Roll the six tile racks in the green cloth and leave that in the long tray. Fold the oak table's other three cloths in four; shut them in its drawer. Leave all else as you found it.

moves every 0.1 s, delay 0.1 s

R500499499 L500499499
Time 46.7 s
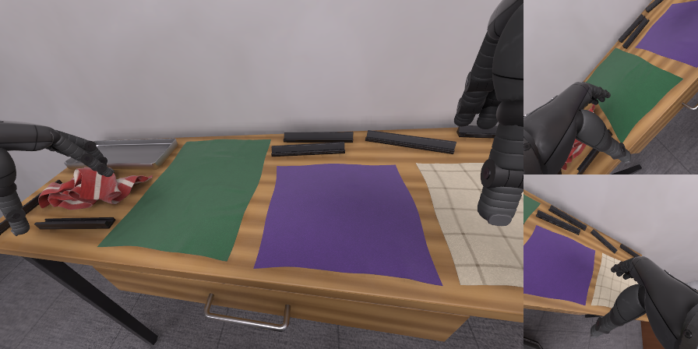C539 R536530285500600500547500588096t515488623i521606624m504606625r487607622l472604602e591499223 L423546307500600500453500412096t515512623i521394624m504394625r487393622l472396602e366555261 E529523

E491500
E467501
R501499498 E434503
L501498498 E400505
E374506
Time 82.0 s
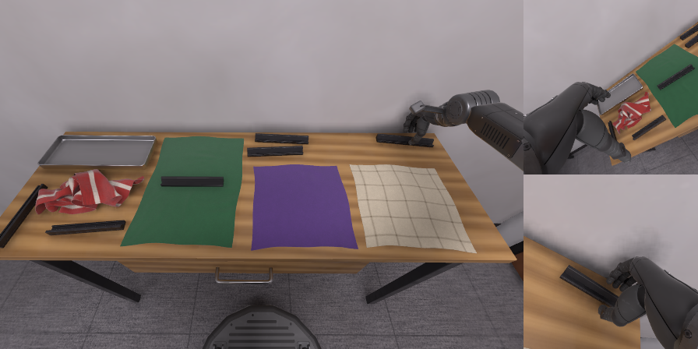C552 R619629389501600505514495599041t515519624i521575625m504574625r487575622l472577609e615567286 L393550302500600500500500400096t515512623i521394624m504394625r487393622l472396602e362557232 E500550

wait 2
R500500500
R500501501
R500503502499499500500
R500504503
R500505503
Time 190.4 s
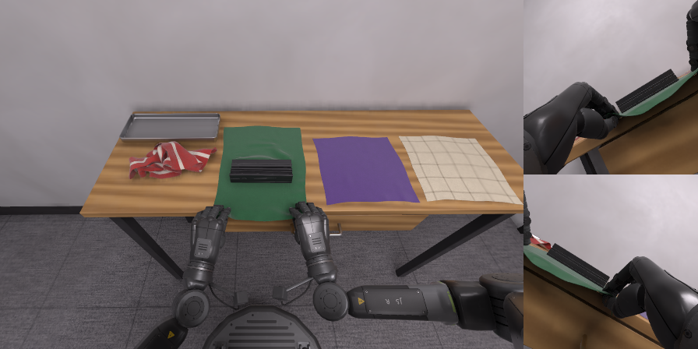C552 R521638324482553583493415553000t515540622i521551626m504551625r487551622l472553610e605608265 L475638323516548586495588453000t516455622i522444627m504447627r488449622l472447610e419626208 E500550

Rt503522489
Rt503523489
Rt504523488
Rt504523488
hold
Rt504523487
Rt504523487
Rt504524487
Rt504523487
Rt504523486
hold
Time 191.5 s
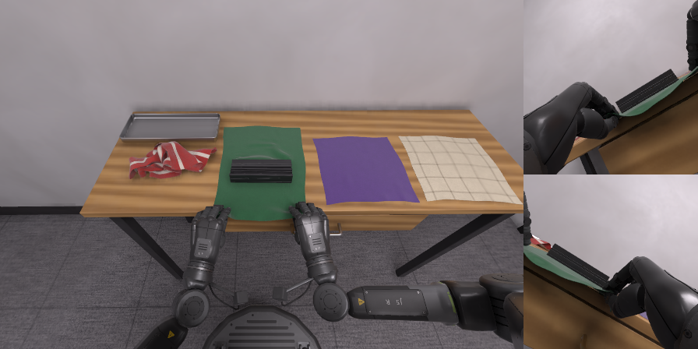C552 R521637325483552584494415552000t516547619i522556627m504553626r487551622l472553610e605608265 L475638323516548586495588452000t516455622i522444627m504447627r488449622l472447610e419626208 E500550

hold
Rt504519488
hold
hold
hold
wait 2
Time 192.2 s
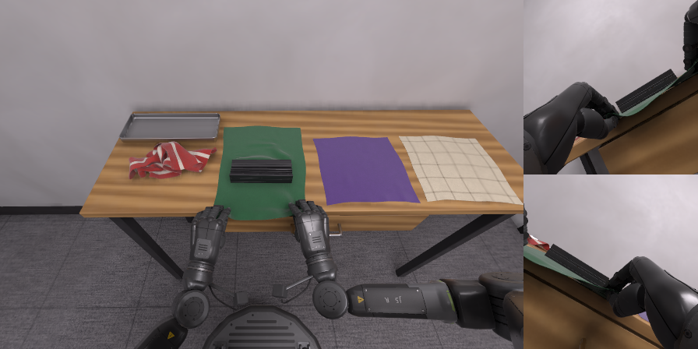C552 R521637325483552584493415552000t516549618i522557628m504553626r487551622l472553610e605608265 L475638322516548586495588452000t516455622i522444627m504447627r488449622l472447610e419626208 E500550

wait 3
R499497500 L500497503498500500500
R499493500499500500500 L500492505496501501500
R499488500497499499500 L500486507493501501500
R500485500495498499500e507490505 L499480509493502501500e537502483
R500485501495498499500 L499481507493501501500e524502491
R500487502495499499500 L500482506495501501500e497501506
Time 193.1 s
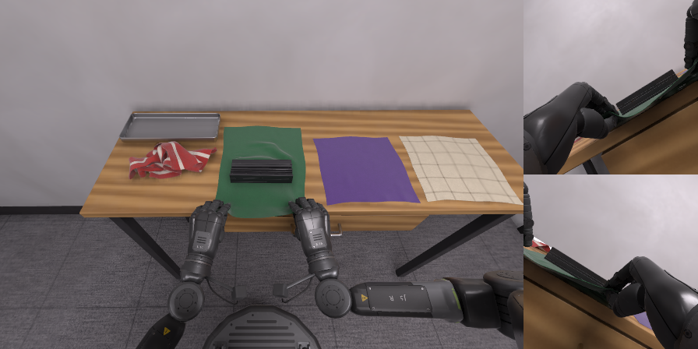C552 R521634324482555582492416554000t516549618i522557628m504553626r487551622l472553610e607606265 L475635324517554582494584446000t516454622i522443627m504448626r488449622l472447610e428626202 E500550

R499489503495500498500 L500486505494501501500e474501520
R499486506493500498500 L499486507492501502500e461501533
R499483509490500498500 L499484509490501502500e458500542
R500480512488500498500 L500482511488501502500e464499548
R500481513488499498500 L501483512488500502500e474498548
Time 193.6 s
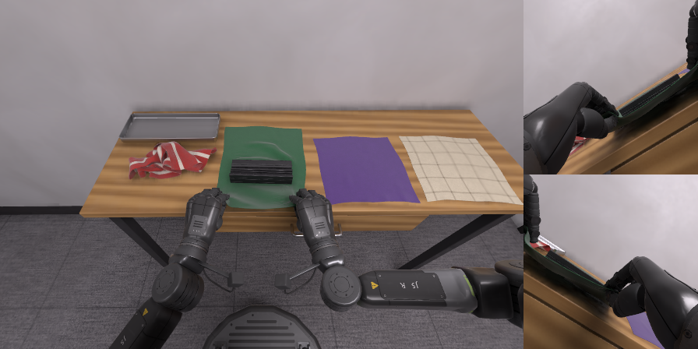C552 R521627326483564575490423563000t516549618i522558628m504553626r487551622l472553610e609602268 L475627326516564575491577437000t516453622i522443627m504448626r488449622l472447610e418627213 E500550

R500482514488499499500 L501483513487500502500e482498548
R500482515488499499500 L500483514487501501500
R500483516488500499500 L500483516487501500500
R500485518488500499500 L500486517488501500500
R499486518488499500500 L500487518488501500500
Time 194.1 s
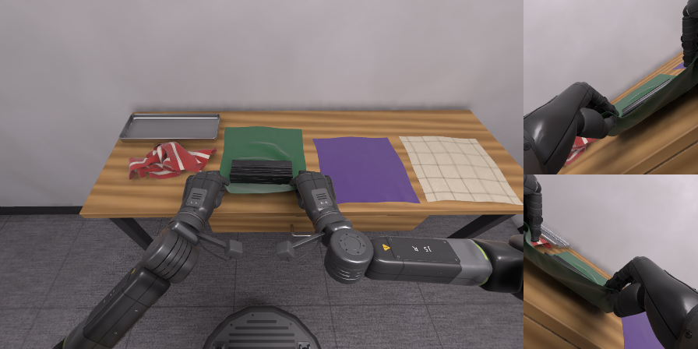C552 R521619333484579559487439578000t516549618i522558628m504553626r487551622l472553610e611593277 L475619333515579559489561421000t517453622i522443627m504448626r488449622l472447610e409626239 E500550

R499488519488499500500 L500488519488501500500
R500490519488499500500 L500490520488501500500
R500491520488499499500 L500491520488501500500
R500492520488499499500 L499492521488501501500
R499493521488499499500e496481516 L499492521488501501500
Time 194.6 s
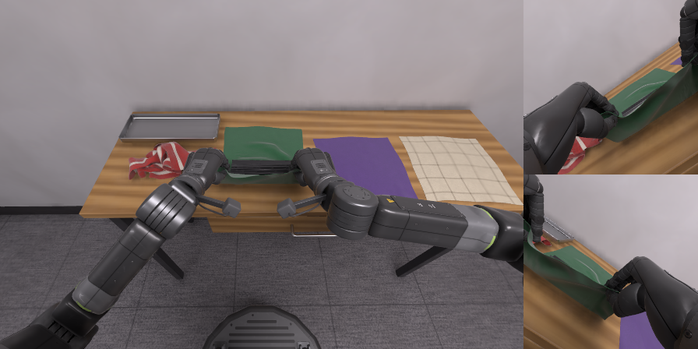C552 R521615340484589543486454588000t516549617i522558628m504553626r487551622l472553610e610586282 L475615340516589543487545412000t517453622i522443627m504448626r488449622l472447610e411623255 E500550

R499495519490499500500e496483514 L500494519490501500500
R500495515492499500500 L500496515492500500500
R500497508495500500500 L500498509495500500500
hold
R500499500
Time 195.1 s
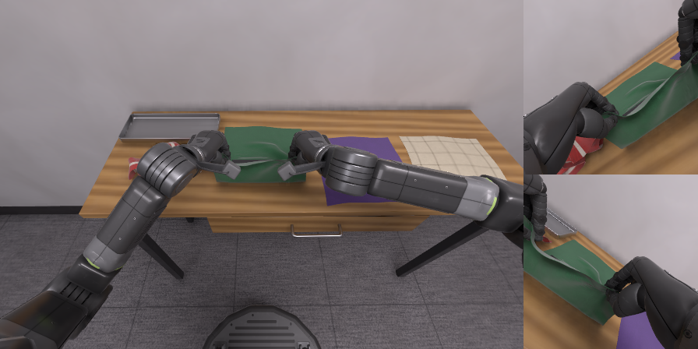C552 R520613348484594529484469594000t516549617i522558628m504553626r487551622l472553610e608579288 L475613348516595529486531406000t517452622i522443627m504448626r488449622l472447610e414619268 E500550

L499499499
hold
hold
R500499500
R500499502498499500500 L500499502498500500500
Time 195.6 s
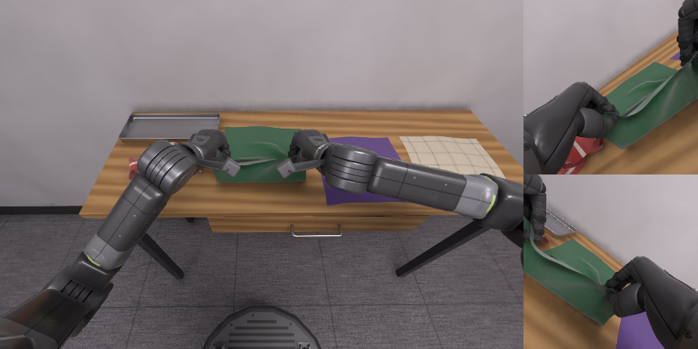C552 R520613348484594529485469594000t516549617i522558628m504553626r487551622l472553610e608580288 L475613348516595529486531406000t517452622i522443627m504448626r488449622l472447610e414619268 E500550

R500499506496499500500 L500499506496501500500
R500500511493499499500 L500499511493501500500
R500501514491499499500 L500501514492501500500
R500501516490499499500 L500502515491501500500
R500502515490499500500 L500502514490502501500
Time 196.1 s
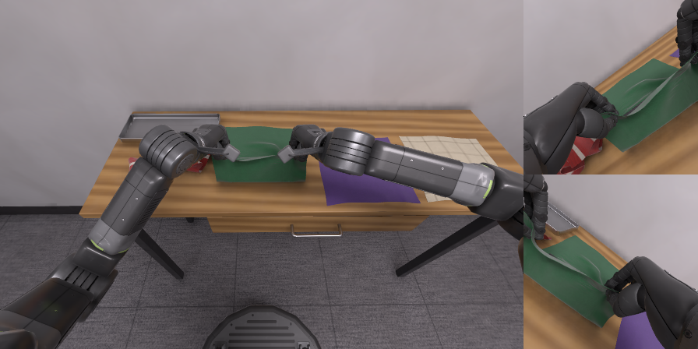C552 R521614353485597517483480596000t516549617i522558628m504553626r487551622l472553610e606577291 L475614353516597518485520403000t517452621i522443627m504448626r488449622l472447610e416616275 E500550

R500502514490499500500 L500502513490502501500
R499503513490498500500 L500502513490501500500
R499504513490498500500 L500504512490501500500
R500506513490499500500 L500506512490502500500
R500508512490499500500 L499509512490502500500
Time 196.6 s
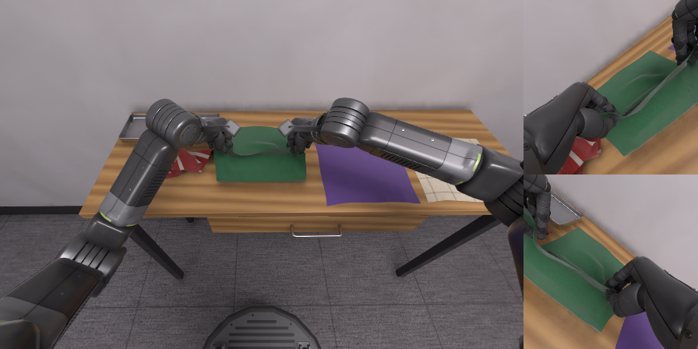C552 R520616358485599502480495598000t516550617i522558628m504553626r487551622l472553610e603574294 L475616358515599502482505402000t517452621i522442627m504448626r488449622l472447610e419612282 E500550

R500509511490498500500 L499510512490501500500
R499511510491498500500 L500510510491501500500
R500511509491499499500 L500510509491501501500
R500511508492499499500 L500510507492502501500
R500510507493499499500e488497508 L500510507492501501500
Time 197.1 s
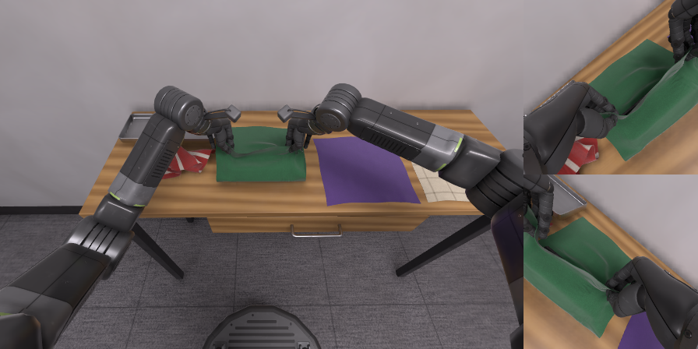C553 R520622363485598484478513597000t516550617i522558628m504553626r487551622l472553610e596574299 L475622363515598484480487403000t517452621i522442627m504448626r488449622l472447610e424607289 E500550

R499510506493499499500 L500510506493501501500
R499509505493499498500 L500510506493501501500
R499510504493498498500 L500511504494501501500
R500510504495498498500 L500510503494501501500
R500508502496499499500 L500508502496501501500
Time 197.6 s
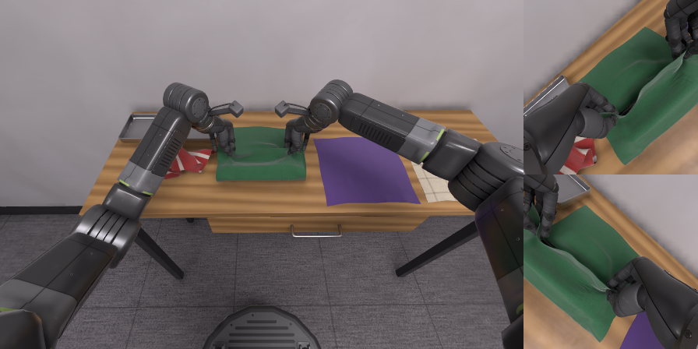C553 R520628366488595472476524594000t516550617i522558628m504553626r487551622l472553610e590574302 L475628365513595472478476406000t517452621i522442628m504448626r488449622l472447610e427604292 E500550

R500506501497500499500 L500505502497501501500
R500503500 L500503500
hold
R500499499500500500500
L500499499
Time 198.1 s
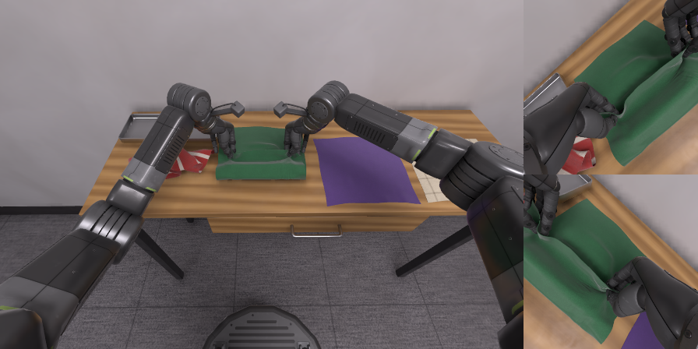C553 R520629366489595470476527593000t516550617i522558628m504553626r487551622l472553610e589574303 L475629366512595470478473406000t517452621i522442628m504448626r488449622l472447610e428603293 E500550

R500499499
hold
hold
R500499498
L500499498
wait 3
R499499500t501502502i499498498m500504499r500506500l500505500 L500499501t498511504i499503498m500496499r500495500l500496500
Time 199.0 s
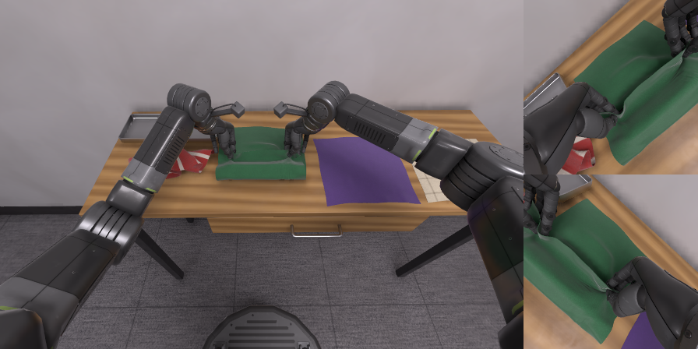C553 R520629366489595470476527593000t516550617i522558628m504553626r487551622l472553610e589574303 L475630366512595470478473406000t517452621i522442628m504448626r488449622l472447610e428603293 E500550

R499499502t500476509i499506497m500510498r500512500l500512500 L500499502t498519504i499497497m501489499r500492500l500493500
R499499503t500465509i498512495m501517498r500516500l500514500 L501499503t498528503i499490496m501483498r500487500l499487500
R499499503t500461504i499520495m501519498r501516500l501513500 L501499502t499524500i500483498m500483499r500485500l500484500
R499499502t500481499i500516500m500515500r501511500l499515500 L501499502t500516499i500482500m500484500r500483500l499484500
R499499502t500496498i501508502m500508501r500510500l500512500 L500498502i500489501r500486500l500488500
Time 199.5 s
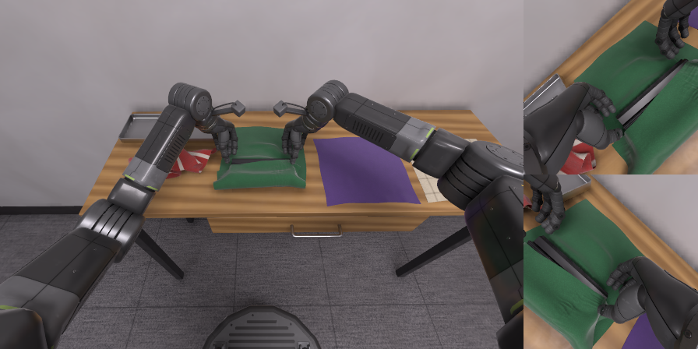C553 R520630368489595469476527593048t515513625i520577623m504575624r488572622l472572610e587575303 L475630367512595470478473406039t515482624i521428624m504428624r488430622l472428610e429602294 E500550

R499499502t500503499i500501502 L500498503t500502500i500495501m500495501l501492500
R499499502t499503500m500500501 L500499503i500499501
R500499502 L500499502
R500499503 L500500502
R500499503t500501500 L500499502
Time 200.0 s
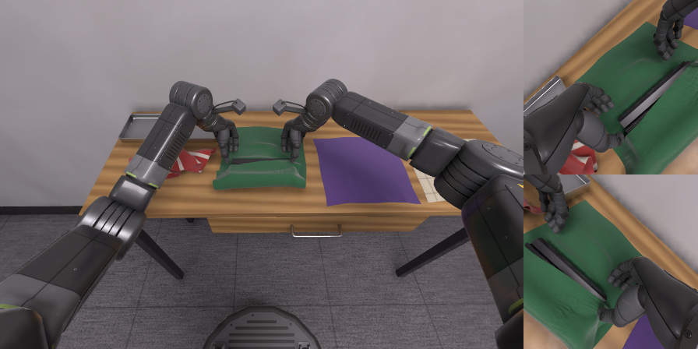C553 R520630369489595470476527593047t515516624i521578625m504577625r487578622l472580610e586574304 L476630369512595470478473406046t515484624i521423625m504422625r488422621l473420610e429601295 E500550

R499499503 L500499502
R499499502 L500499502
R499499502 L500499503
R499499502 L500499503
R499499503 L501499503
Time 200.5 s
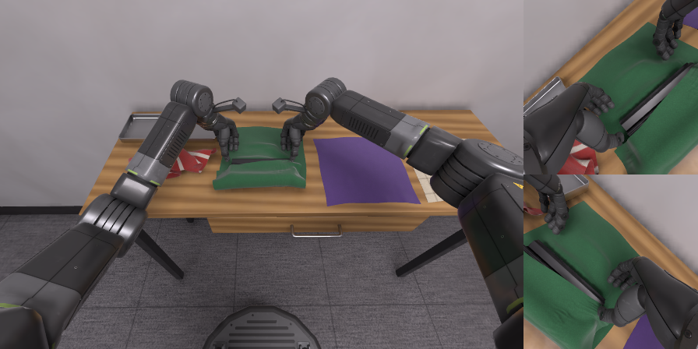C553 R520630371489595470476527593046t515516624i521578625m504577625r487578622l472580610e585574304 L476630370512595470478473406046t515484624i521423625m504422625r488422621l473420610e430601295 E500550

R500500504 L501500504
R500500505 L500501505
R500501507 L500501507
R500501507 L500501507
R500502507 L500501507
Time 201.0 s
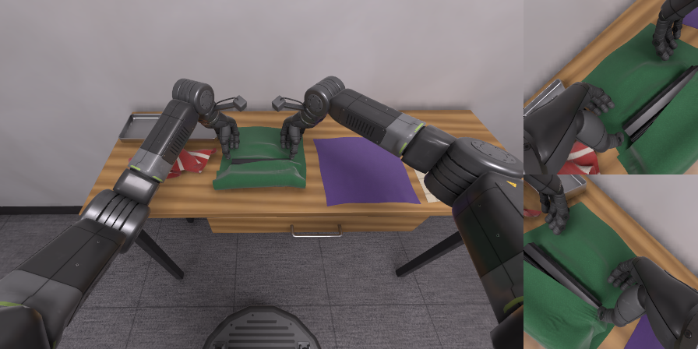C553 R520631374489595469476527593046t515516624i521578625m504577625r487578622l472580610e582575305 L476631374512595470477473406046t515484624i521423625m504422625r488422621l473420610e432599297 E500550

R500501506 L499501506
R500500504
L500500501
hold
L500499499
hold
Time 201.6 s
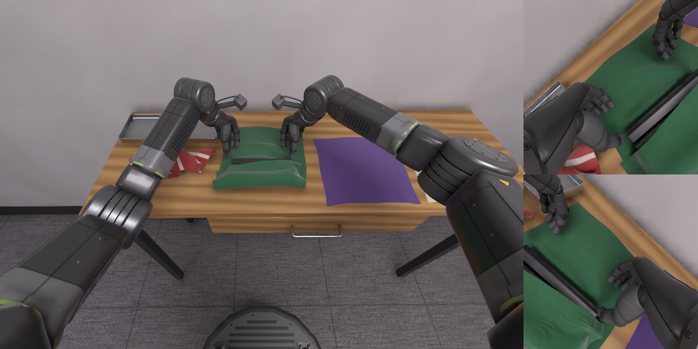C553 R520631376489595470476527593046t515516624i521578625m504577625r487578622l472580610e580575306 L476631375512595470478473406046t515484624i521423625m504422625r488422621l473420610e433598298 E500550

R500497499t500494500i500505501m500506500r500506500l500506500 L500496499t500505500i500495500m500495500r500495500l500494499
R499493499i500506501 L500492500t500506500i500494500m500494500r500494500
R499487501502500499500 L500487501502500501500l500495500
R499483503504500499500 L500483503504501502500
R500483507506500498500 L501483506506501502500
R500486510508499498500 L501485510508501502500
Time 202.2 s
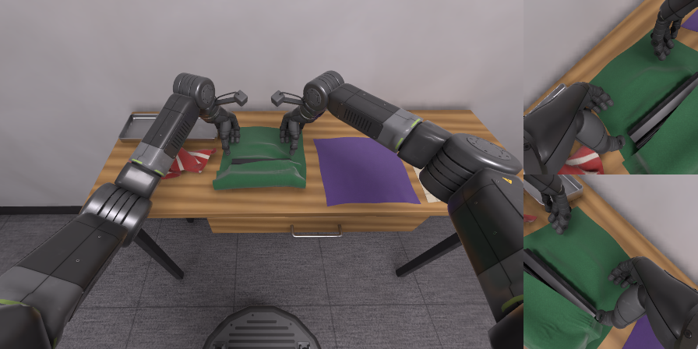C553 R519628377490595472476525594057t515511624i521583626m504583625r487583622l472586610e581573306 L476628376510595472478475406058t515489624i521417625m504417625r488416621l472414609e433597299 E500550

R500490518511499498500 L502490518510501502500
R501493528514499498500e493496504 L502493528514501502500
R501495533515499499500e490497505 L502496533515501501500
R501497531513499499500 L501497531514501501500
R501498521510500499500 L500498522510500501500
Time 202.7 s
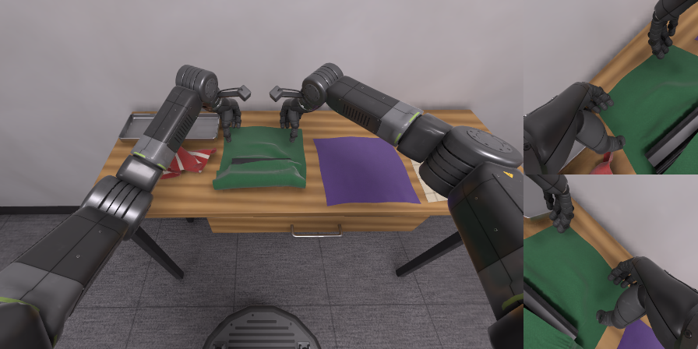C553 R520623389493599492475506597058t515511624i521583626m504583625r487583622l472586610e578570308 L477623389507599492476493403058t515490624i521417625m504417625r488416621l472414610e435593301 E500550

R501498510 L500498510
hold
hold
hold
R500502499 L500502500
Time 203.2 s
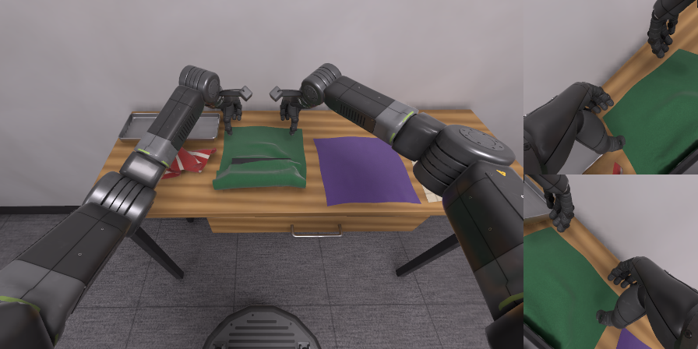C553 R520623394494600498475500597058t515511624i521583626m504583625r487583622l472586610e577571308 L477623393506600498476500403058t515490624i521417625m504417625r488416621l472414610e435593302 E500550

R500505500 L500505501501500500500
R500510500501500500500 L501510502
R501512500 L502513502501500500500
R501514499 L502515503501500500500
R501515499501500500500 L502515503502500500500
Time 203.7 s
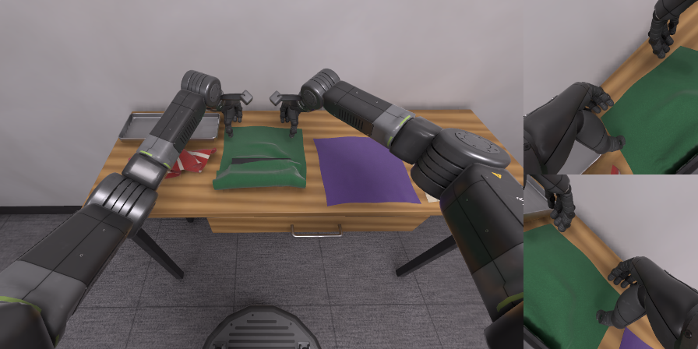C553 R520627394494600499475499597058t515511624i521583626m504583625r487583622l472586610e577573307 L477627395506600499476501403058t515490624i521417625m504417625r488416621l472414610e437594301 E500550

R501515499502500500500 L501515503
R501514500 L501514502
R501511500 L501512502501500500500
R500509500 L501508501
R500504499 L500504500
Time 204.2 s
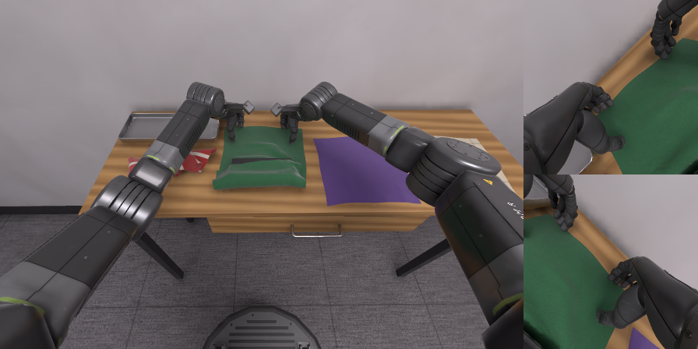C553 R521634395494600501475498597058t515511624i521583626m504583625r487583622l472586610e576576307 L478634396506600501476502403058t515490624i521417625m504417625r488416621l472414610e438594301 E500550

hold
L500499499
hold
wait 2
R500500499 L500500499
R499501499 L500502499
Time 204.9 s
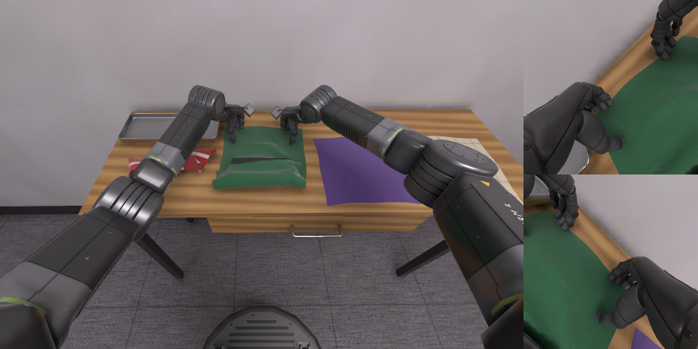C553 R521635395494600501475498597058t515511624i521583626m504583625r487583622l472586610e575577307 L478635397506600501476503403058t515490624i521417625m504417625r488416621l472414610e439595301 E500550

R499503499 L500503499
R499504499 L500503499
R500504499 L500504498
R500505499
L499505499t501500500
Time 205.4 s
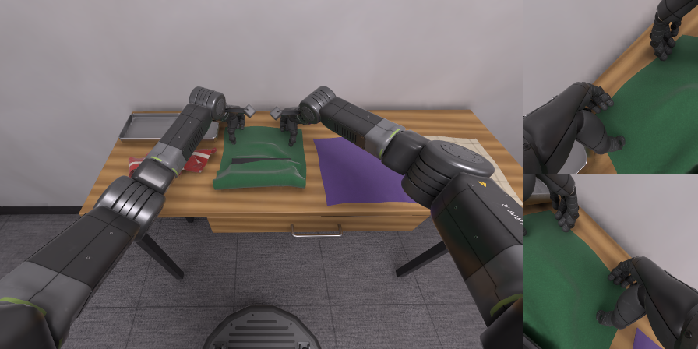C552 R521636395494600501475498597058t514510624i521583626m504583625r487583622l472586610e574578307 L478636397506600501476503403058t514489624i521417625m504417625r488416621l472414610e439595301 E500550

hold
Rm500501500
Rt501501501 Lt502500501
hold
Rm499501500
R501505499501500500500t502501500
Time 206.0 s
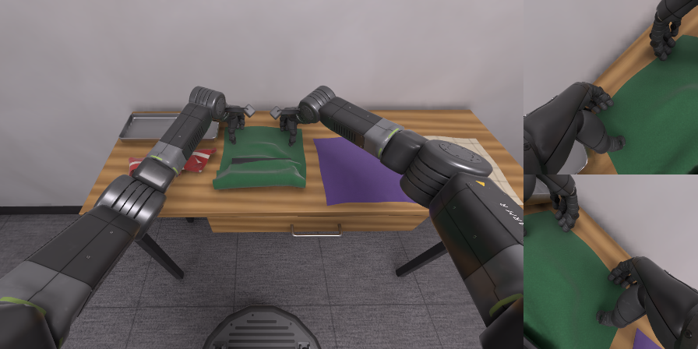C552 R521636396494600500475498597059t514510625i521583626m504584625r487583622l472586610e574577308 L478636398506600501476502403058t515490625i521417625m504417625r488416621l472414610e440594302 E500550

Rt501502500m500499500r500498500l500499499
Rt501510500i500496500m501497500r500495500l500495499 L500505498501499500500
Rt501518498i500492499m501495499 Lt502500500
Rt502520498i500491499m500495499r500496500l500497500
Rt500499500i500501500m500500501r500499500
Rt500487501i500507500m500504501r500505500l500505500
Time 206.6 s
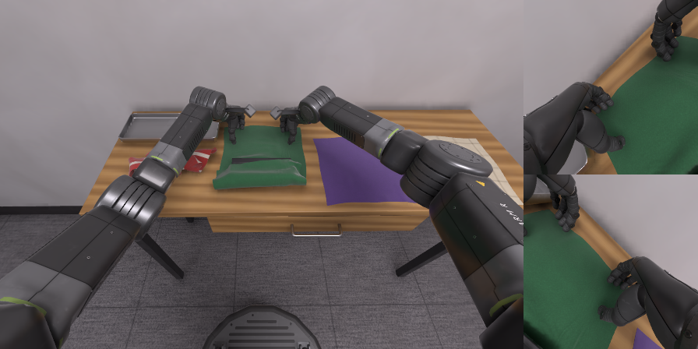C552 R521636396494600501475498597039t516523623i521575625m504579624r487578622l472581609e574578308 L478636398506600501477503403058t514490624i521417625m504417625r488416621l472414610e440594302 E500550

Rt499483501l500505500 Lt503500500
R501505498t500484500m500504500l500504500
Rt500486500
Rm500501500
hold
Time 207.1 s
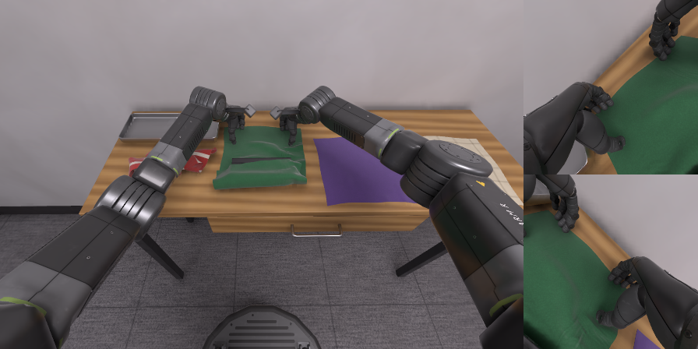C552 R521636396494600501475497597060t515508624i521583625m504584625r487583622l472586609e574577307 L478636398506600501477503403058t514490624i521417625m504417625r488416621l472414610e440594301 E500550

Lt503499501
Rt500496500
Rt500497500 Lt504499501
Rt500498500
Rt500499500
hold
Rt500500501 L500506499500500500500t504500500
R501505498499500500500t500501500m499500500 L500505499
Rt499502500 L500505499499500500500
R501505499498500499500 L500505498498500500500t503499500
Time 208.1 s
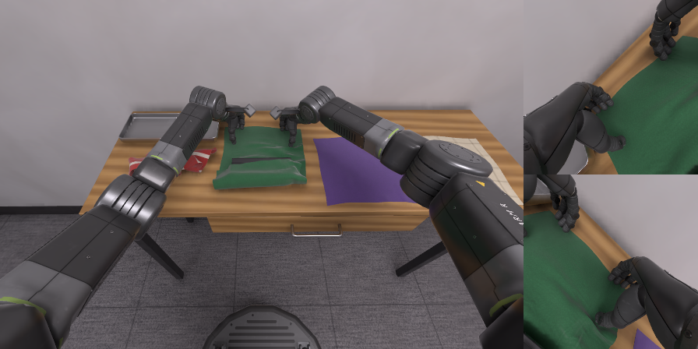C552 R521636396494600500475498597061t515507625i521583625m504584625r487583622l472586609e574577308 L478636398506600501477502403058t515490625i521417625m504417625r488416621l472414610e440594302 E500550

Rt500502500
Rt500503501m500500501
hold
R502505498t500503500 L500505498t501499500
Rt500503500
Rt500504500m500500501 Lt500500499
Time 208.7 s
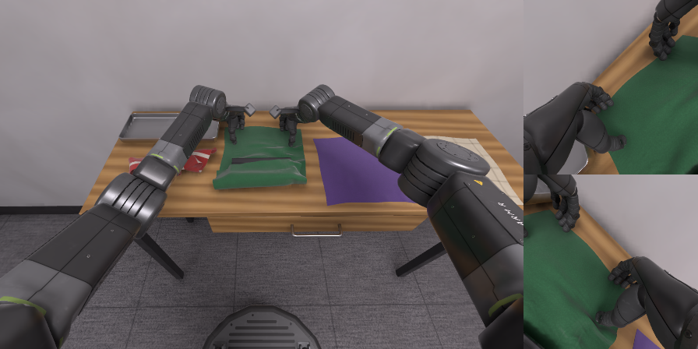C552 R521636396494600499475499597058t515510625i521583625m504583625r487583622l472586609e573577308 L478636398506600500477501403058t517490624i521417625m504417625r488416621l472414610e440593302 E500550

Rt500503500
Lt499500500
L500505498m500500501
hold
Lt499499500
Rt500503499i500498500m500499501r500498500l500498500 Lt499497500i500502500m500501501r500502500
R501505497t500505499i500495500m500495500r500495500l500494500 L499505497t499494500i500505500m500505501r500505500l500504500
R502505496t500505500i500495500 L499505496
R502505494t500505500i500495500r500495500l500495500 L499506495t499495500i500505500m500505500r500505500l500503500
R502505494i500495500m500496500r500495500l500494500 L498506494t500496500i500505500m500505500r500505500l500503500
R502505494t500504500m500496500r500495500l500494500 L498506494t500496500i500505500m500505500r500505500l500503500
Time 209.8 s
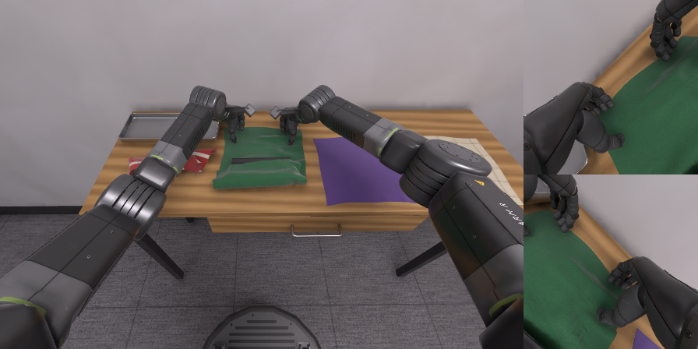C552 R521636395494600500475499597047t515516624i521577625m504579625r487577622l472579609e574577307 L478636397506600500476501403048t515485624i521423625m504421625r488422622l472418610e440594301 E500550

R502505494t500503500i500496500r500495500l500494500 L498505494t500496500i500505500m500505500r500505500l500503500
R502505494t500503500i500496500m500496500r500494500l500495500 L498506494t500497500i500505500m500504500r500505500l500503500
R502505494t500503501i500496501m500496501r500494500l500495500 L498506494t501497500i500505500m500504500r500505500l500503500
R502505494t500503501i500496501r500494500l500495500 L498505494t501497501i500505500m500504501r500505500l500503500
R502506494t500503501i500495500m499496501r500494500l500495500 L498505494t501497501i500505500m500504501r500505500l500503500
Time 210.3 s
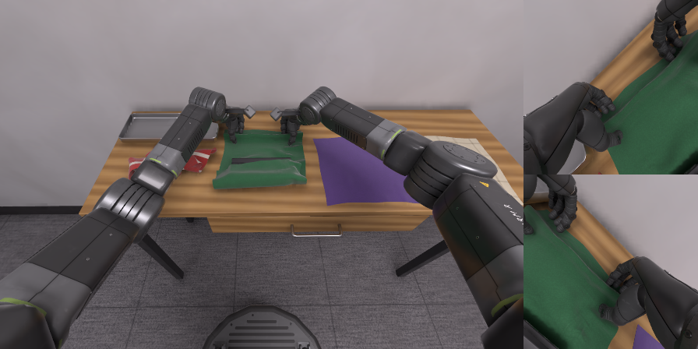C552 R521636393494600499475499597036t514522624i521571626m505575625r487568622l472570609e576578307 L478636395506600500476501403035t514479624i521431625m504427625r488430622l472423610e438596300 E500550

R502506494t501504500i500493499m499495500r500494500l501495500 L497506495t501497501i500505500m500504501r500505500l500504500
R502506494t501505500i501493499r500494500l501495500 L497506495t501496500i500505500m500505500r500505500l500504500
R502506494t501505500i501495500m500495500r500494500l500495500 L497506494t501495500i500505500m499505500r500505500l500504500
R503506495t501504500i500496500m500495500r500494500l500495500 L497506494t501495500i500506500m499505500r500505500l500504500
R503506495t501504500i500496500r500494500l500495500 L497506495t501496500i500506500m500505500r500505500l500505500
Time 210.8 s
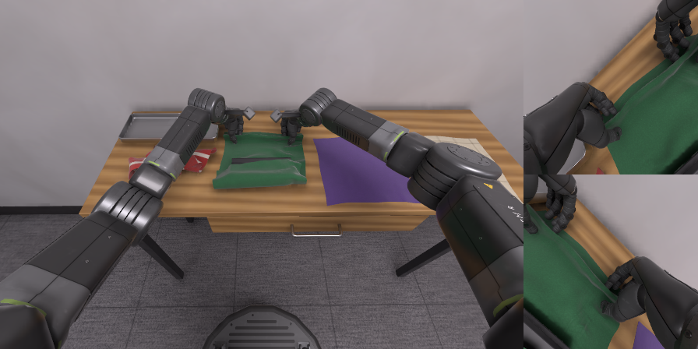C552 R521636392494600499474499597023t514529624i521562625m504571625r487560622l473562609e577578307 L478636394506600500476501403024t514473624i521438626m504432625r488437622l472428610e437597300 E500550

R503506495t501504500i500495500m500495500r500494500l500495500 L497506495t501496500i500506500m500505500r500505500l500505500
R502506494t501504500i500495500r500494500l500495500 L497506495t501496500i500506500m500505500r500505500l500506500
R502505494t501504500i500495500m499496500r500494499l500495500 L497506495t501496500i500506499m500504500r500505500l500506500
R503505495t501504500i500495500m499496500r500494499l500495500 L497506495t501496500i500507499m500504500r500505500l500506500
R503505495t501504501i500495500m499496501l500495500 L497506494t501496500i500506499m500504500r500505500l500506500
